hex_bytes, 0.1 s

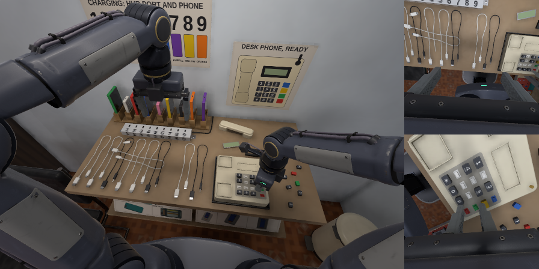R 198 573 280, 0 100 0, 48 0 87, 27. L -104 344 382, 0 100 0, 99 0 -12, 110. Base. Camera 1511, 0 75 66, 100 0 0

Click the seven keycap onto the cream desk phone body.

7348F67FA800804A16C1B7FE8057FE800800800000800800800
